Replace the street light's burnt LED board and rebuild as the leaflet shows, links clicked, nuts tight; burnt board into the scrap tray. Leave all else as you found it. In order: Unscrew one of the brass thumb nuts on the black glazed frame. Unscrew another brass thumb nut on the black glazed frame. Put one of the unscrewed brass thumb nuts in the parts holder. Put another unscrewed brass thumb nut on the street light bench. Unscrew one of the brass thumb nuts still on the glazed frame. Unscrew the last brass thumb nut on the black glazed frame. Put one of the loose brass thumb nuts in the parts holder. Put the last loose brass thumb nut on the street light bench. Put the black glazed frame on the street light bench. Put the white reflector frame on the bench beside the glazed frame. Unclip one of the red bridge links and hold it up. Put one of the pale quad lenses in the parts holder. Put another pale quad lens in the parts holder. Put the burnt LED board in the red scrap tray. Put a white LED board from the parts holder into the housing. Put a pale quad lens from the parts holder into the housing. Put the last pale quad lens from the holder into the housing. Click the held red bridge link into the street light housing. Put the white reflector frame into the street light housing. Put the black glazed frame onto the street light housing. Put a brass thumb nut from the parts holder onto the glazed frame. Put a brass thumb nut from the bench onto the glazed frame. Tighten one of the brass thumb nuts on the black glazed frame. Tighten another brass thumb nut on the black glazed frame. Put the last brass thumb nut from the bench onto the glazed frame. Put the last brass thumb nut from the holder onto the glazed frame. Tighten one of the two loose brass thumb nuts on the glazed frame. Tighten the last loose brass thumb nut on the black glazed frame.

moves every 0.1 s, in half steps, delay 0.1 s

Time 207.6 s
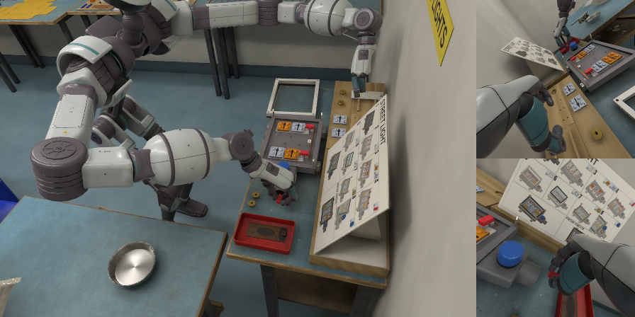C545 R508721421501600500593499464008t523544653i535572655m508572654e384631383 L593704527507600498526501597031t523478636i524406637m509446593e517658626

L577512600501500506500
L569530588501500506500
L545560555503500505500
L517580520503500503500
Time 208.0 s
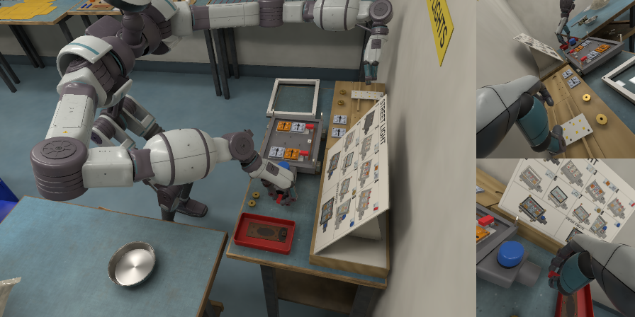C545 R508721421501600500593499464008t523544653i535572655m508572654e384631383 L610708550501600496526503597031t523478636i524406637m509446593e519657619

L502576501
L501552498e500514490
L500524498
L500506498502500500500
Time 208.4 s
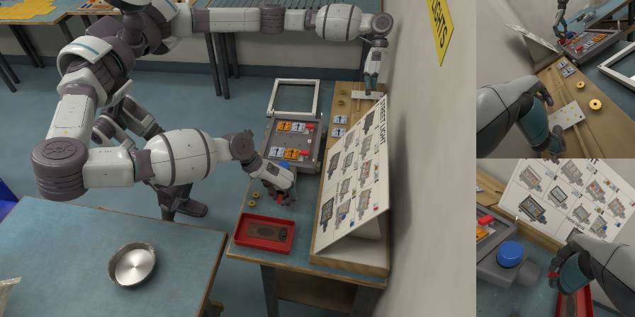C545 R508721421501600500593499464008t523544653i535572655m508572654e384631383 L611722551500600498526502597031t523478636i524406637m509446593e519662614

hold
hold
L500518498
L500532498
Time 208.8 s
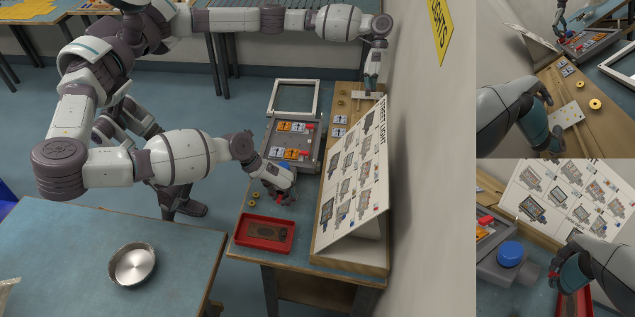C545 R508721421501600500593499464008t523544653i535572655m508572654e384631383 L611722551500600498526502597031t523478636i524406637m509446593e519661613

L500534498
L501524498
L500514500
hold
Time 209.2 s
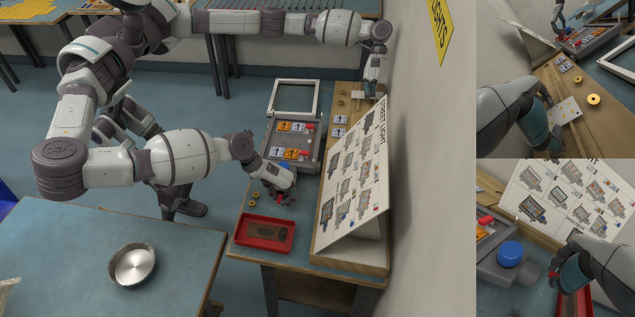C545 R508721421501600500593499464008t523544653i535572655m508572654e384631383 L611729551500600498526502596031t523478636i524406637m509446593e519664611

R500500500
hold
Lt501498497i501502497
Lt501495497i501505497
Li501505498
Lt500496499i500501500
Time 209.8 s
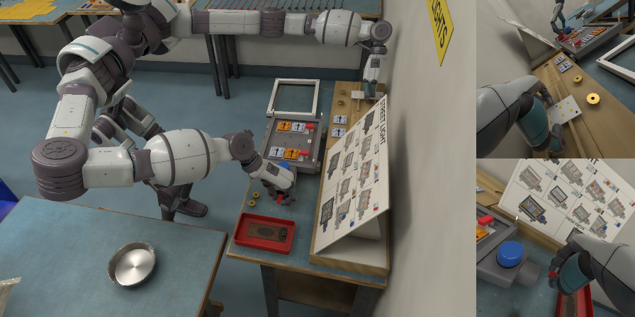C545 R508721421501600500593499464008t523544653i535572655m508572654e384631383 L611729551500600498526502597028t524476634i525408635m509446593e519664611

Lt499499501i500503499m500500499
Rt503525490 Lt500497500i501506498m500500496
Lt500494500i501508498
Lm500500496
Lt500492497i501509498m500500496
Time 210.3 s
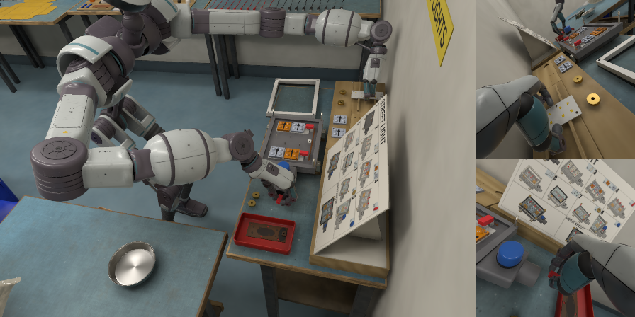C545 R508721421501600500593499464008t522544653i535572655m508572654e384631383 L611728551500600498526502597028t524476634i525409635m509446591e519664611

Lm500500496
Lm500500496
L500498500m500500496
L500490500
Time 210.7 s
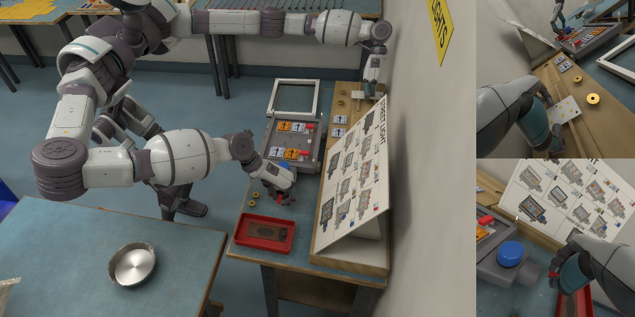C545 R508721421501600500593499464008t522544653i535572655m508573654e384631383 L611729551500600498526502597027t524475634i524409636m509446585e519664611

L500478500m500500496
L500462500
L500448498
L495424495m500499498
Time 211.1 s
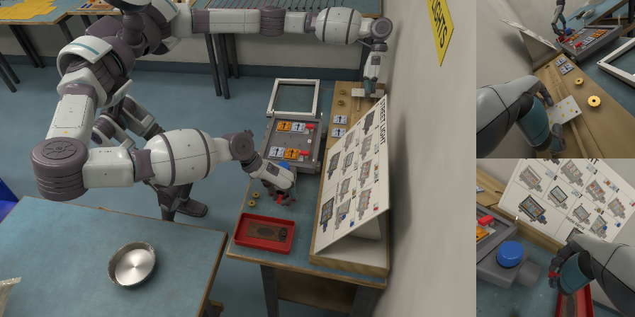C545 R508721421501600500593499464008t522544653i535572655m508573654e384631383 L611726551500600498526502597027t524475634i524409636m509446581e519663613

L487408491e501460531
L458430471
L428464450
L406492437
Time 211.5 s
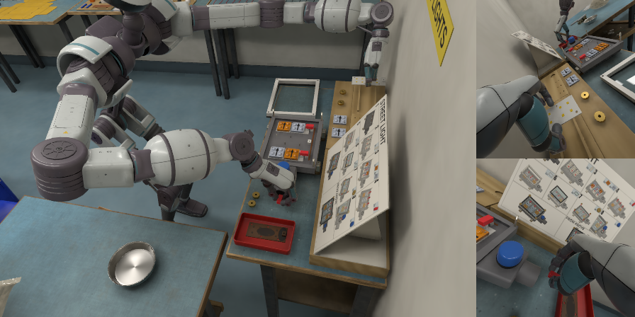C545 R508721421501600500593499464008t522544653i535572655m508573654e384631383 L607708548500600498526501597028t524475634i524409636m509445579e518657620

L401498432e482514560
L398502429e485508547
L395500427
L395500427
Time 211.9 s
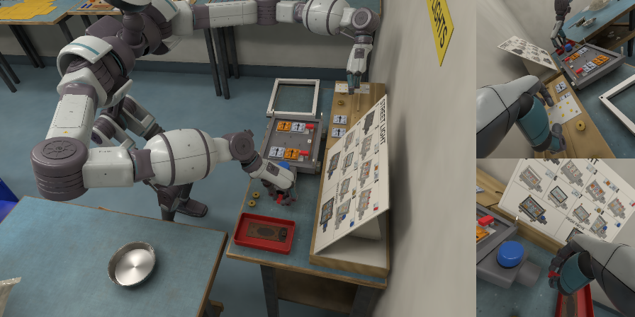C545 R509721421501600500593499464008t522544653i535572655m508573654e384631383 L587707534501600499526501597028t524475634i524409636m509445579e515659633

Ri497485494m499489495 L396502429
L398502429e496506509
L397502427e499502502
L397500427e501502496
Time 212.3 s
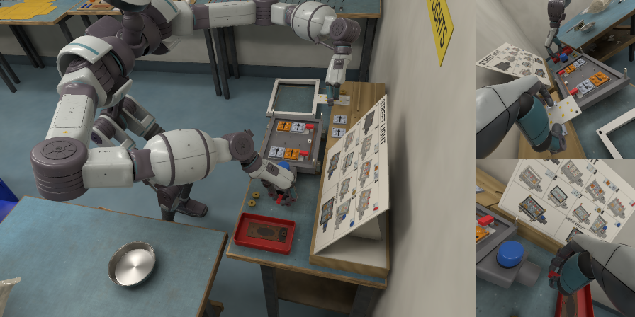C545 R508721421501600500593499464008t522544653i535572655m508572654e384631383 L565707520501600498526501597028t524475634i524409636m509445579e513661637

L395500427e503506489
L398500429e506506482
L398502429e507504478
L400506430e509506469
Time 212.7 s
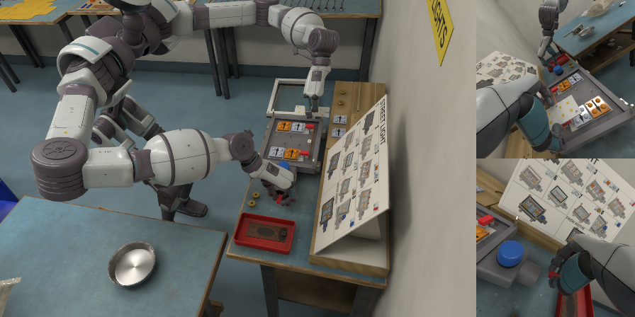C545 R508721421500600500593499464008t522544653i535572655m508572654e384631383 L543707505500600498526502597028t524475634i524409636m509445579e514662634

L403516433e508510467
L433540455e504520474
L468562477e497530488
L493564496e494532500
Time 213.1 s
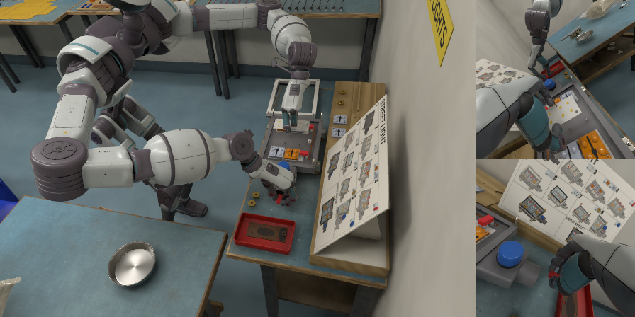C545 R508721421501600500593499464008t522544653i535572655m508572654e384631383 L525709492500600498526502596028t524475634i524409636m509445579e516663628

L500546500e496522499
L502524501
L500508500
hold
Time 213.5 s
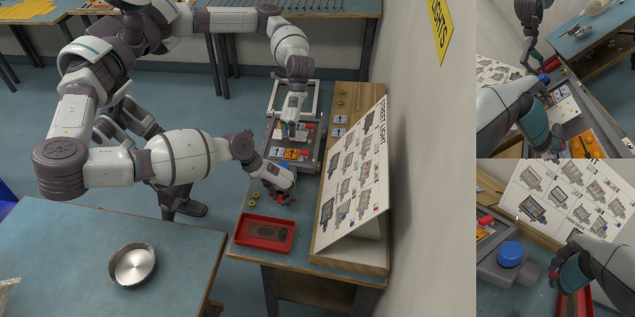C545 R509721421500600500593499464008t522544653i535572655m508572654e384631383 L523721491499600497526503596028t524475634i524409636m509445579e515668628

hold
L500510502496500499500
L501520504493500498500
L499522504
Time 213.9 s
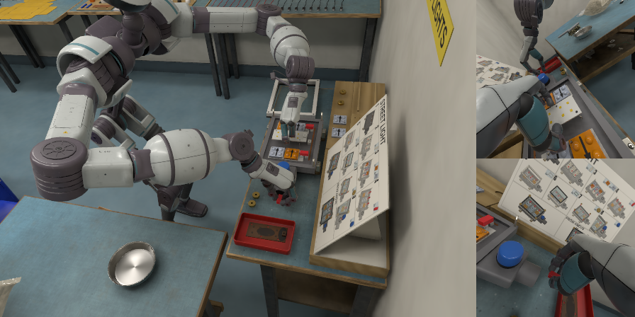C545 R508721421501600500593499464008t522544653i535572655m508572654e384631383 L523722491500600496526504596028t524475634i524409636m509445579e514669628

L500516502
L500512500
L500512500
L500508500
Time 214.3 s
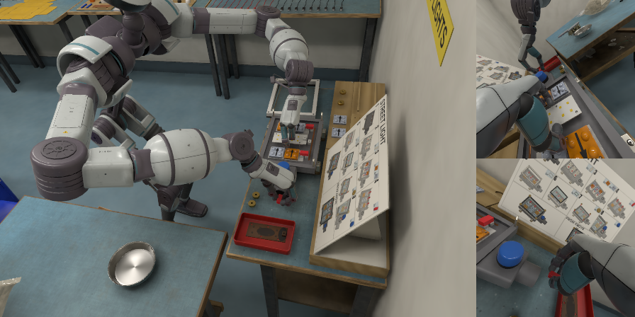C545 R508721421501600500593499464008t522544653i535572655m508572654e384631383 L523725492501600494526506596028t524475634i524409636m509445579e513671630

hold
Lt500496499i501507497
Lt500497499i501506497m500500503
Lt500498499i501505498
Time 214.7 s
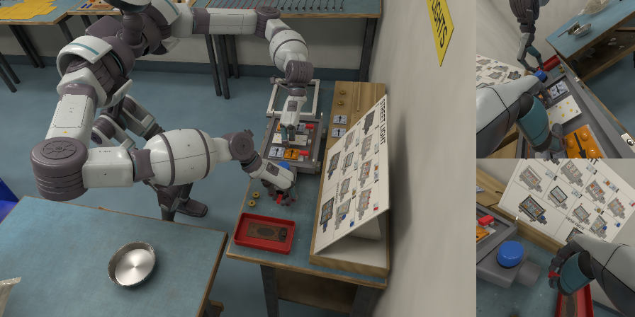C545 R508721421501600500593499464008t522544653i535572655m508572654e384631383 L523726492501600494526505596028t524475634i524409636m509445579e513672630

Lt500499500i500502500m500500501
Lt500501500i500500501m500500498
Li500499502
Lt500502500i499499503
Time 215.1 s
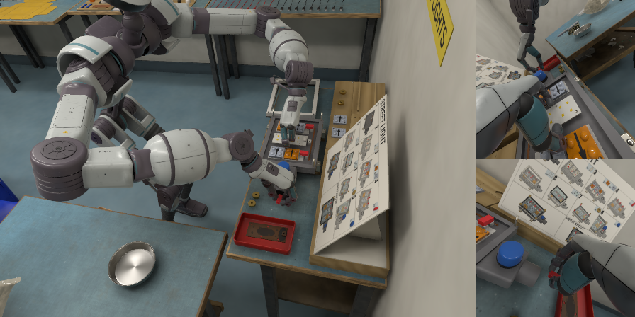C545 R508721421501600500593499464008t522544653i535572655m508572654e384631383 L523726492501600494526505596028t524475634i524408636m509445580e513672630

Rt504525491i496484494m500489494 Li499498504
Lt499504504i498497506
Lt499505505i500498503
Lt498505505i500500501
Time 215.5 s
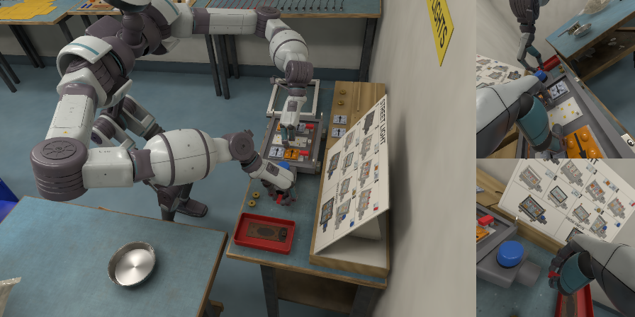C545 R508721421501600500593499464008t522544653i534572655m509572654e384631383 L523726491501600494526505596031t524476635i523405642m509445579e513672630

Lt498506503
Li500500499
Lt499506501i500500499
hold
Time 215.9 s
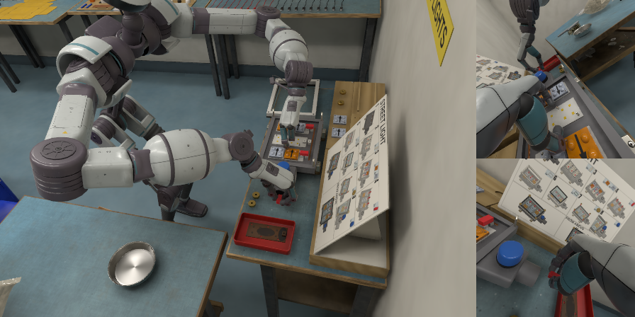C545 R508721421501600500593499464008t522543653i534572655m509572654e384631383 L522726491501600495526505596032t523478638i523406642m509445579e513671629

Lt500506501
hold
L503504503t500506501
L503488503
L503468503
L500440502m500500501e505472505
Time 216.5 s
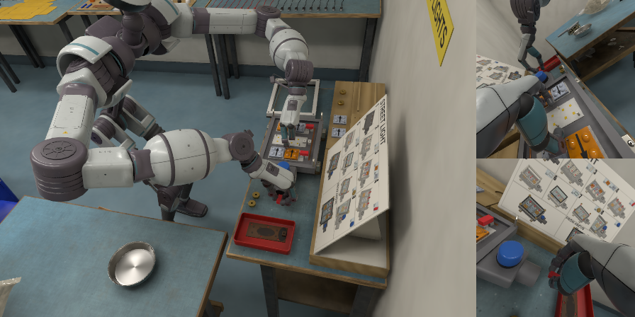C545 R508721421501600500593499464008t522543653i534572655m509572654e384631383 L523725491501600495526505596036t523482639i523406641m509445579e514671629

L505424503t500498501i500499500m500501507e508462500
L534428514502500501500t500497501m500500507e507464502
L567448531t500496500i500499500m500500507e503474505
L593472543t500498500m500500507e500484510
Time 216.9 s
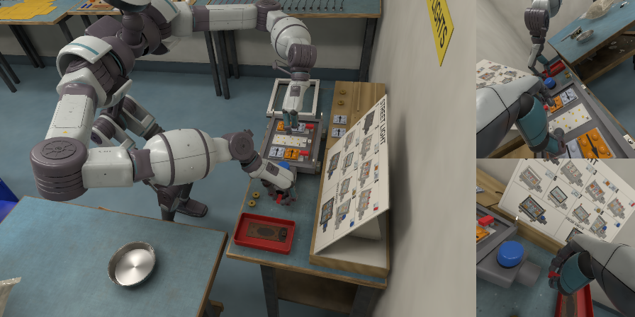C545 R508721421501600500593499464008t522543653i534572655m509572654e384631383 L526712493501600495526505596036t523482640i523405641m509446584e515665630

L605490548502500500500i500499500m500501506
L608500552m500500505
L606502552
L605500550502500501500e504492491
